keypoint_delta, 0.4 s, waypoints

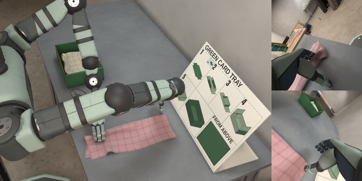R 108 904 892, 0 100 0, -32 0 95, 62, tips 13 2 105, 18 76 105, 3 77 105, -10 77 102. L -137 967 806, 1 100 0, -19 0 98, 81, tips 12 10 103, 17 -88 105, 3 -90 105, -11 -90 102. Base. Camera 982, 1 68 73, 100 -2 0

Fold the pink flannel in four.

R500500500503500492497500509t500496500i500505500m500505500r500505500 L500480499501500496499500505t500494502i500502501m500502500r500505500 B500500500
